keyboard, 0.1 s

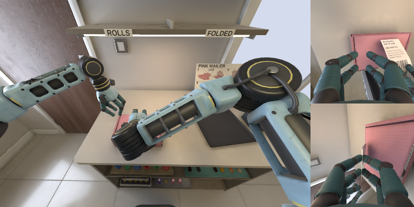R -64 361 310, -2 58 82, 1 82 -58, 0, tips 19 -5 131, 19 6 131, -19 4 130, -19 -8 130. L -184 359 353, 17 98 -1, 98 -17 -3, 17, tips 19 17 131, 19 -17 131, -19 -17 131, -19 17 131. Base. Head 0 41. Camera 524, 0 66 75, 100 0 0

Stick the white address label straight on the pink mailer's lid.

R> f4 s1 L> x1
